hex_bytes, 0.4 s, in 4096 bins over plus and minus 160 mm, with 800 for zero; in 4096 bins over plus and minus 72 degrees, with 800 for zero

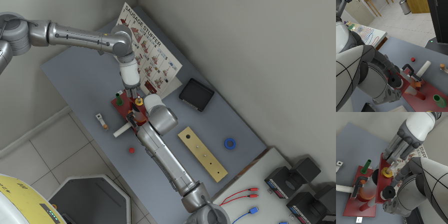R -3 1079 347, 1 100 -2, -31 2 95, 22, tips 14 24 134, 16 78 136, 7 47 80, -11 43 71. L -88 1080 451, 1 100 1, -31 0 95, 37, tips 14 -24 134, 25 -77 135, 7 -77 135, -11 -43 71. Base. Camera 1340, 6 95 31, 100 -7 0

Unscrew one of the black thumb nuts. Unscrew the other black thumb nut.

7F68027FD7F980FCF6DB480E8488007FF7A57FF8008008008008008007F17FA805800806CFAB9080E7B58008008418008008547FE800800800800800800
